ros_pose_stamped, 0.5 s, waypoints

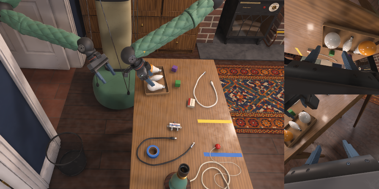R 672 24 87, 40 55 -73, 81 -59 0, 70. L 690 260 88, -4 55 -83, -100 -7 0, 70. Base. Camera 1521 177 930, -65 3 -76, 2 100 1
right_pose: {position: {x: 0.6721, y: 0.0236, z: 0.0869}, orientation: {x: -0.829, y: -0.423, z: -0.326, w: 0.167}}
right_gripper: {position: 0.0700}
left_pose: {position: {x: 0.6896, y: 0.2601, z: 0.0876}, orientation: {x: -0.698, y: 0.654, z: 0.214, w: 0.197}}
left_gripper: {position: 0.0700}
base: {forward: 0.0000, left: 0.0000, turn_left: 0.000}

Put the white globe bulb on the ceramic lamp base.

right_pose: {position: {x: 0.6722, y: 0.0237, z: 0.0868}, orientation: {x: -0.829, y: -0.423, z: -0.326, w: 0.167}}
left_pose: {position: {x: 0.6902, y: 0.2681, z: 0.0380}, orientation: {x: -0.699, y: 0.653, z: 0.212, w: 0.200}}
left_gripper: {position: 0.0650}
